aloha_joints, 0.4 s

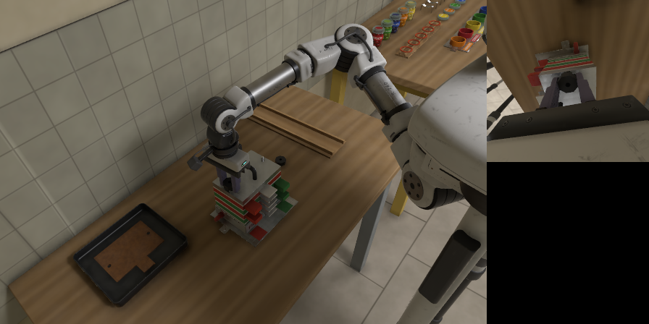R joints 21 112 -91 111 -69 82 164, 606 273 158, 0 0 -100, 97 26 0, 32. Torso joints 665. Base. Camera 53 582 856, 60 -39 -70, -60 -80 -7
[0.359, 1.956, -1.582, 1.935, -1.212, 1.428, 2.855, 0.29, 0.665, 0.000, 0.000, 0.000]

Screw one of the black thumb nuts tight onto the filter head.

[0.358, 1.957, -1.580, 1.932, -1.210, 1.431, 2.854, 0.42, 0.666, 0.000, 0.000, 0.000]
